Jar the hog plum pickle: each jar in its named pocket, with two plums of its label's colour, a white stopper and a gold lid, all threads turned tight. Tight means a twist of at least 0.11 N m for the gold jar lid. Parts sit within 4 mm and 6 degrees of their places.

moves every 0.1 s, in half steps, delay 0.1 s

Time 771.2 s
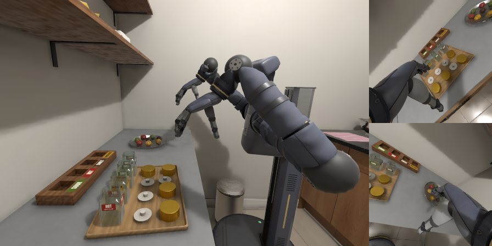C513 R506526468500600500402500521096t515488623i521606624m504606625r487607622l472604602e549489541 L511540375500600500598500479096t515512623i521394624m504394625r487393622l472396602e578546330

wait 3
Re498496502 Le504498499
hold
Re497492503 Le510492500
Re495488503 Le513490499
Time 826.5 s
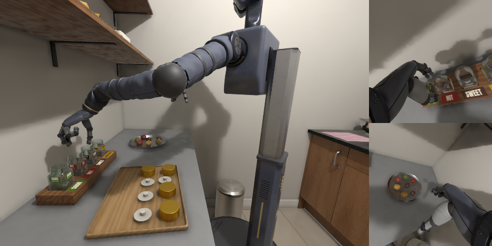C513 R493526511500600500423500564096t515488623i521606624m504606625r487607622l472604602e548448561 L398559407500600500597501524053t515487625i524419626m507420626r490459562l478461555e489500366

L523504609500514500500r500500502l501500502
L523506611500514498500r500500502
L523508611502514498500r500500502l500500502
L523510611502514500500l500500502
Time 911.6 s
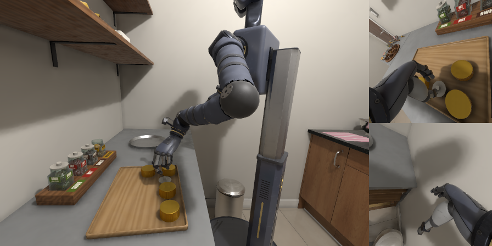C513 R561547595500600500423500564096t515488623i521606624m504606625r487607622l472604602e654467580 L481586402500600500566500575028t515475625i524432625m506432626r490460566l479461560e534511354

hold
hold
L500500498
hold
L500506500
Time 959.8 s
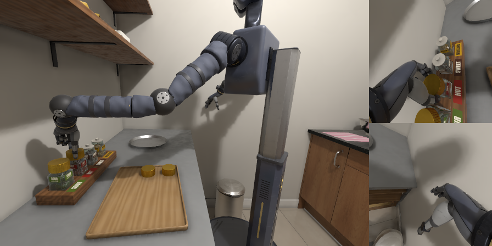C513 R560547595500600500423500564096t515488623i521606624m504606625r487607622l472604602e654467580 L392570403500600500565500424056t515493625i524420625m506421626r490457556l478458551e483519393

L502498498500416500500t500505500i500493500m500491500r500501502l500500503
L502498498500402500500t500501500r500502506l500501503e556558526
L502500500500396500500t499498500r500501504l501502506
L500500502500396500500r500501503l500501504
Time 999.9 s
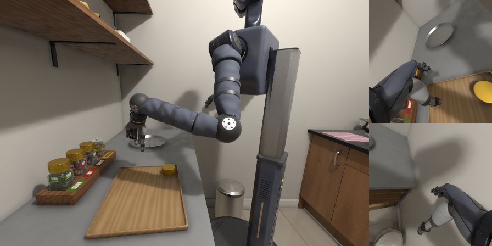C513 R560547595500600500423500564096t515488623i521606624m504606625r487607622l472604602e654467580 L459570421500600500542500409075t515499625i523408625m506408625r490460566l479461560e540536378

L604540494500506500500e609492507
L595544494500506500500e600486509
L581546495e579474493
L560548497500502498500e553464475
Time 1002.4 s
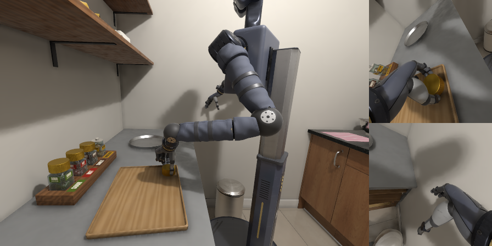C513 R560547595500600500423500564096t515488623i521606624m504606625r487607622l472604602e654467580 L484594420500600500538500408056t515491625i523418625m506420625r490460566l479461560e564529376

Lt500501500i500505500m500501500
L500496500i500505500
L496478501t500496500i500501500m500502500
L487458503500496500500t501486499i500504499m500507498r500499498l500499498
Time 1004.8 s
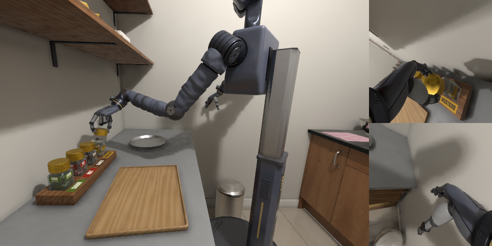C513 R560547595500600500423500564096t515488623i521606624m504606625r487607622l472604602e654467580 L395560449486597481559523577052t515490624i524423625m507423625r490457556l478458551e488530441

L489520504
hold
L500500500
hold
L500502500
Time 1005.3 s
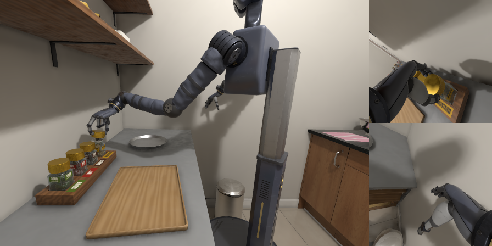C513 R560547595500600500423500564096t515488623i521606624m504606625r487607622l472604602e654467580 L393563450486597482560523577052t515490624i524423625m507423625r490457556l478458551e488529442

L500512498
L500520498
L498518498
L497510495
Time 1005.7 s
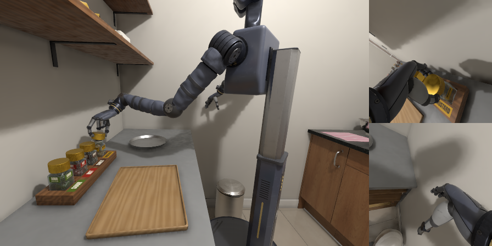C513 R560547595500600500423500564096t515488623i521606624m504606625r487607622l472604602e654467580 L393566449486597482560523577052t515490624i524423625m507423625r490457556l478458551e488529441

L493504492502500498500
L492506490507500495500
L492506490512500490500
L494508489518500485500
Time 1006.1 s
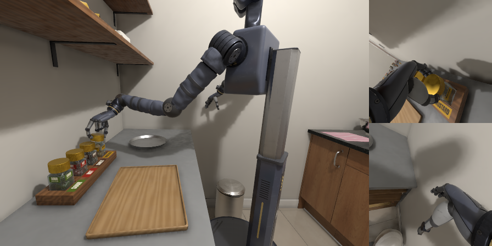C513 R561547595500600500423500564096t515488623i521606624m504606625r487607622l472604602e654467580 L392567448490599487561517578052t515490624i524423625m507423625r490457556l478458551e486528441

L496508491519500486500
L497508495519500488500
L498506500512500492500
L500504500
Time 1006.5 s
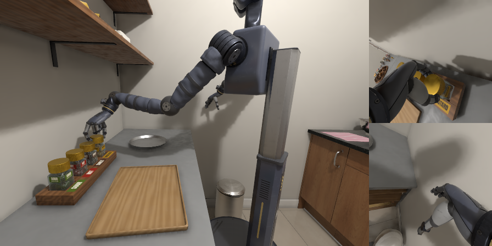C513 R560547595500600500423500564096t515488623i521606624m504606625r487607622l472604602e654467580 L391569447499600499561501579052t515490624i524423625m507423625r490457556l478458551e484526440

hold
L502502500
hold
hold
L500502500500530498500t502474496i499512498r499500500
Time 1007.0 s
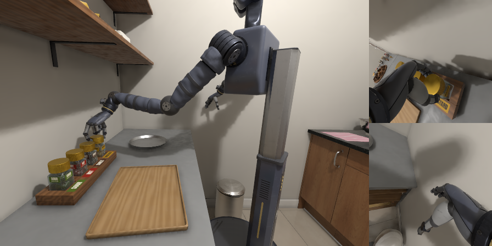C513 R561547595500600500423500564096t515488623i521606624m504606625r487607622l472604602e654467580 L392569447499600499561501579052t515490624i524423625m507423625r490457556l478458551e484526440

L500502502500562498500t502473496m499513497
L500502500500584498500
L500502500502598498500
L500502500502604500500e514514409
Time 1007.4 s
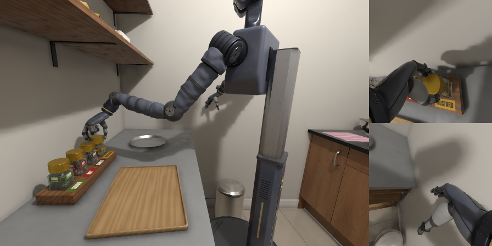C513 R561547595500600500423500564096t515488623i521606624m504606625r487607622l472604602e654467580 L391569448500600500591500542051t516489624i524422625m506423625r490457556l478458551e488531432

L500502502500606500500
L502502502500606500500
L502502502502606500500
L502504500502606498500
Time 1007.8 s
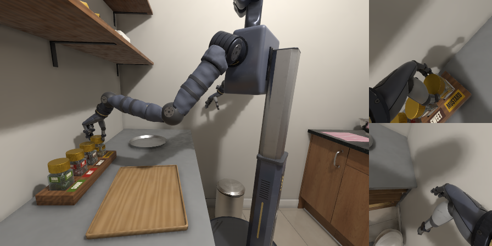C513 R560547595500600500423500564096t515488623i521606624m504606625r487607622l472604602e654467580 L391569448500600499591500457051t516489624i524422625m506423625r490457556l478458551e487529411

L502502500502602498500t500474496
L502502500502592498500
L502502500502576500500
L502500500502544500500
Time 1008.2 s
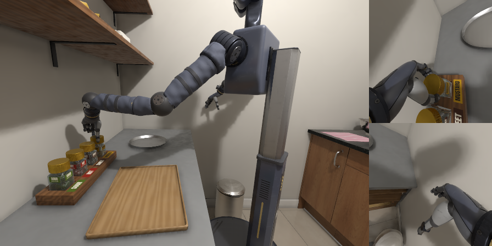C513 R560547595500600500423500564096t515488623i521606624m504606625r487607622l472604602e654467580 L391570449500600500544500410051t515489624i524422625m506423625r490457556l478458551e476518410

L502500500500516500500
hold
hold
L500502498500502498500t501487499i499507500m500507499
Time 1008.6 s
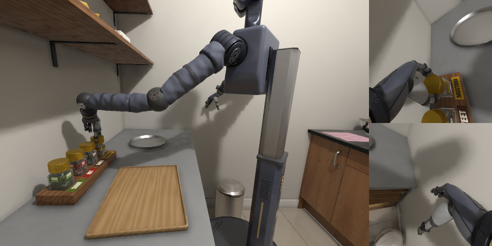C513 R560547595500600500423500564096t515488623i521606624m504606625r487607622l472604602e654467580 L392570449500600500538500407051t515489624i524422625m506423625r490457556l478458551e475517410

L500502500500504498500t500501500i500501500m500501500
L500502500500502500500t500502500i500499500m500499500
L500502498500492500500t500502500i500497500m500497500
L500502498500466500500t500503500i500496500m500496500
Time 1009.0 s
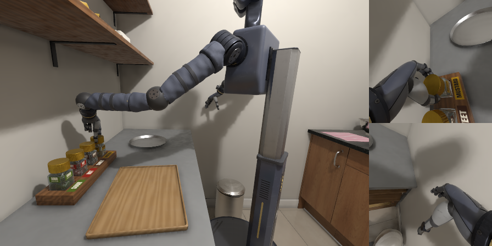C513 R560547595500600500423500564096t515488623i521606624m504606625r487607622l472604602e654467580 L392570449500600500539500408056t515492624i524420625m506421626r490457556l478458551e475517411

L500500498500440500500t500505500i500493500m500491500r500501502l500501501e545548481
L500498498500420500500t500503500r501503503l500500503
L500498498500406500500t500499500m500495500r500502506l500501503
L500498500500400500500t500498500r500501504l501502506e546546524
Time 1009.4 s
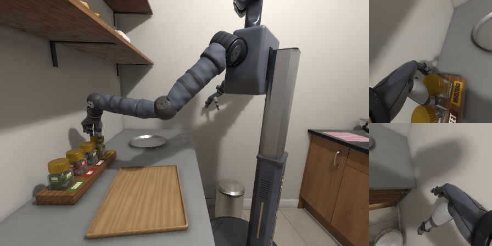C513 R560547595500600500423500564096t515488623i521606624m504606625r487607622l472604602e654467580 L392570448501600500581500442067t515495624i524414625m506413626r490460559l478459553e485527408

L500498502500396500500r500500503
L500500502498394500500r500500502l501500503
L500500500498394500500m501500500r500500502l500500502
L500498500498396500500r500500502
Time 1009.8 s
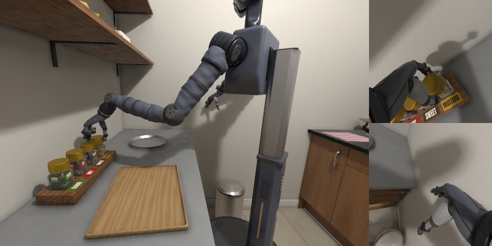C513 R560547595500600500423500564096t515488623i521606624m504606625r487607622l472604602e654467580 L392570448500600501599499515065t515494624i524414625m506413626r490460563l478460558e490533421

L500498502498398500500r500500502
L500498502498406500500r500500502l501500501
L500500502498422500500r500500502
L500500500498452500500
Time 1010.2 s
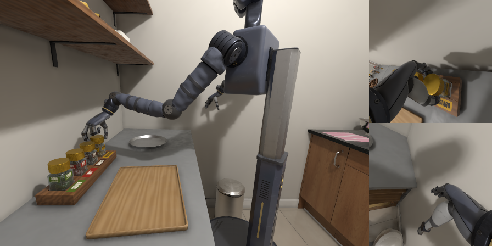C513 R560547595500600500423500564096t515488623i521606624m504606625r487607622l472604602e654467580 L392570448500600501567500574065t515494624i524414625m507413626r490460565l479461559e485528438

hold
hold
hold
L500500500500502500500t500497500i500504500m500503500
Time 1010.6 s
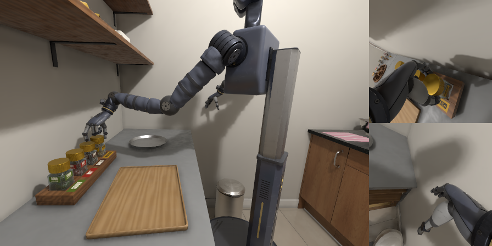C513 R560547595500600500423500564096t515488623i521606624m504606625r487607622l472604602e654467580 L392570448500600500561500579065t515494624i524414625m507413626r490460566l479460559e484526440

L500500502500504500500t500495500i500505500m500505500
L500500502500502500500i500505500
L500500500500502500500t500495500i500505500m500505500
L500500498500526500500t500501500i500505500m500505500
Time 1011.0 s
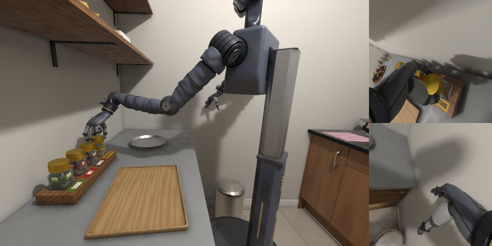C513 R560547595500600500423500564096t515488623i521606624m504606625r487607622l472604602e654467580 L392570448500600500563500578056t515490624i524419625m507418626r490460566l479460559e484526440

L500500498500558500500t500501500i500505500m500505500
L500500498500584498500t500495500i500502500m500502499
L500502500500598498500t500483498i499505499m500504498r500500498l500500498e525528415
L500502500500604500500t501473496i499509499m499508498r500500497
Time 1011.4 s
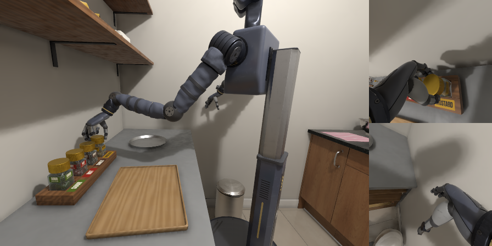C513 R561547595500600500423500564096t515488623i521606624m504606625r487607622l472604602e654468580 L392570448501600500594500533054t516489624i524420625m507420625r490460565l479460559e489533427

L502500500502606500500t500474496i499511499m499511498l501500497
L502500500502606500500t500475495i499514498m500514497r500500497
L500500500502604500500t500476496i499515498r500500497l501500498
L500500500502604500500l500500498
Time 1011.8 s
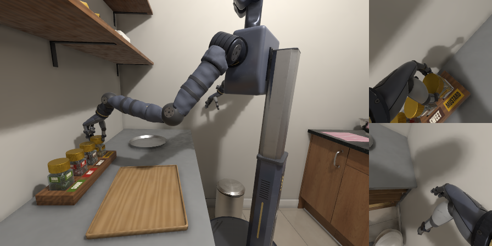C513 R560547595500600500423500564096t515488623i521606624m504606625r487607622l472604602e654468580 L392570448500600499590499457052t515486624i524420625m507419625r490460562l479460556e487530410

L500500498502602500500r500500497l500500498
L500500498502592498500
L500500500502576498500r500499497l500499498
L500498500502546500500
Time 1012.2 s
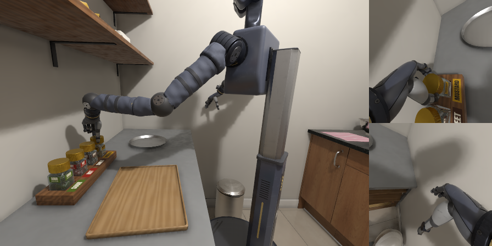C513 R560547595500600500423500564096t515488623i521606624m504606625r487607622l472604602e655468580 L392570448500600500544500410052t515487624i524421625m507420625r490460559l479460554e476519409

hold
Lt501475495r500499498l500499498
hold
Lt501481497i499510499m499510498r500499499
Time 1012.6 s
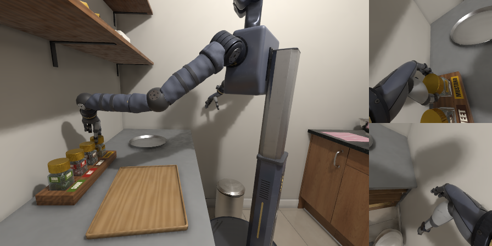C513 R560547595500600500423500564096t515488623i521606624m504606625r487607622l472604602e654468580 L392570448500600500538500407052t515487624i524421625m507420625r490459556l478459552e475517410

L500500500500502500500t500493500i500503500m500503500r500500501l500500501
L502500500500504500500t500501500i500499500m500499500r500501501
L502500500500500500500t500502500i500498500m500498500
L500500500500492498500t500503500i500497500m500497500l500501501
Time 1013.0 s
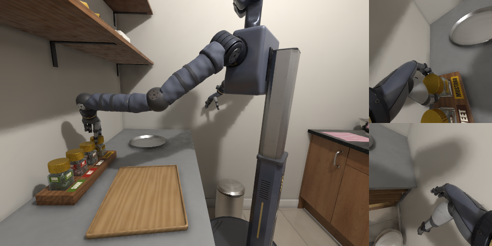C513 R560547595500600500423500564096t515488623i521606624m504606625r487607622l472604602e654468580 L392570448500600500537500407055t515489624i524419626m507418626r490459557l478459552e475517410

L500500500500468498500t500504500i500496500m500496500
L500500500498440500500t500505500i500495500m500495500r500500503l500500502
L502500498498418500500t500503500r500501504l500500503e554552485
L500498500500406500500t500501500m500498500l500500503
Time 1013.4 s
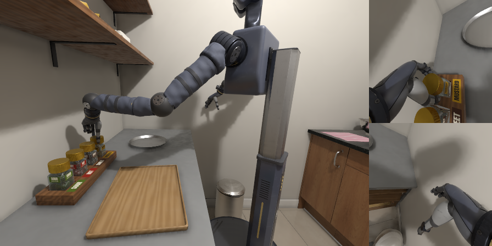C513 R560547595500600500423500564096t515488623i521606624m504606625r487607622l472604602e654468580 L392570448501600499570499428065t515494624i524414626m507413626r491460560l478459554e482524407

L500500500500400500500i499499500r499499504l500500503
L498500502500396502500r499499504
L498500500500396502500
L498500500500396500500r500500502l501500501
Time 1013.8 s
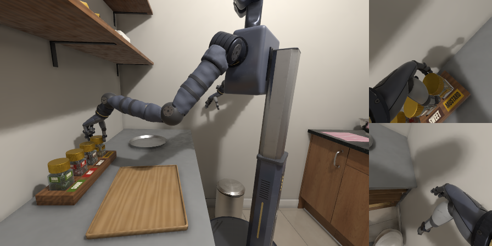C513 R560547595500600500423500564096t515488623i521606624m504606625r487607622l472604602e654467580 L392570448500600501600500495065t515494624i523413626m507413625r490459564l478459557e489532415

L500500500498394500500r500500502
L502500500498396500500
L500498500498406500500l500501501
L500498502498422498500
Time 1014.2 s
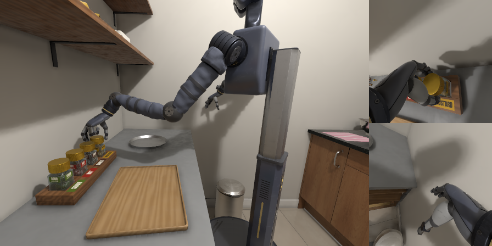C513 R560547595500600500423500564096t515488623i521606624m504606625r487607622l472604602e654467580 L392570448499600501577500564065t515494624i523413626m507413625r490459566l478459558e487530433

L502498502498452498500
L502500500
L500500498498498500500l501501501
hold
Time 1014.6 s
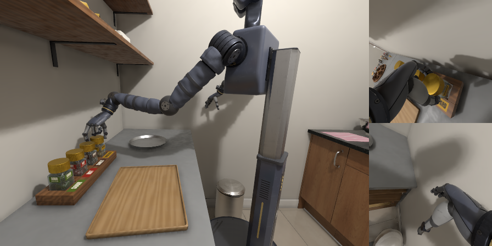C513 R560547595500600500423500564096t515488623i521606624m504606625r487607622l472604602e654467580 L392570448500600500561500579065t515494624i523413626m507413625r490459566l478460559e483526439

Lt500497500i500503500m500503500
L500500500500502500500t500495500i500504500m500505500
L500500500500504500500i500504500m500505500
L500500500500500500500t500496500i500504500m500505500
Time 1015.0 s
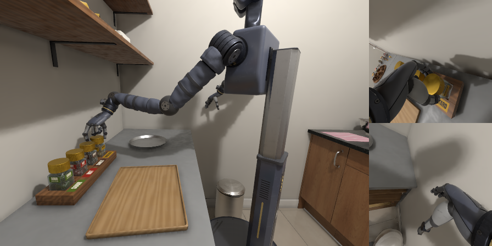C513 R560547595500600500423500564096t515488623i521606624m504606625r487607622l472604602e654467580 L392570448500600500562500578058t515490624i523417626m507417626r490459566l479461560e484526439

L500500500500500500500t500501500i500505500m500505500
L500500500500524500500m500505500
L500502500500556500500t501500500i501500500m500501500
L500502500500582500500t500489499i500502499m500503499r500500499l500500499
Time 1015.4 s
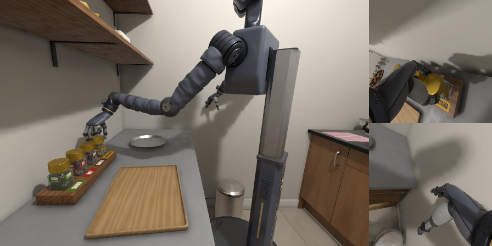C513 R560547596500600500423500564096t515488623i521606624m504606625r487607622l472604602e654467580 L392570448500600500576500565056t515491625i523420626m506421626r490459566l479461560e486529434

L500500498500596500500t501479498i500507499m500506498r500500497l500500497
L500500498502602500500t501474496i499513498m500512497l501500497
L500500500502604500500t501477497r500500497
L500498502500606500500t501476496i498515498m499515496r500500497l501499497
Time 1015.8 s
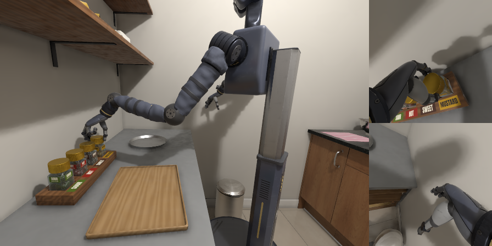C513 R560547595500600500423500564096t515488623i521606624m504606625r487607622l472604602e654467580 L392571448500600500600500497052t515487624i524420625m507421625r490460564l479461557e490533417

L500498502500604500500
L500500500502602498500r500500497
L500500500502600498500t501475495i499514498m500513497r500500497l500500498
L500500500502592498500
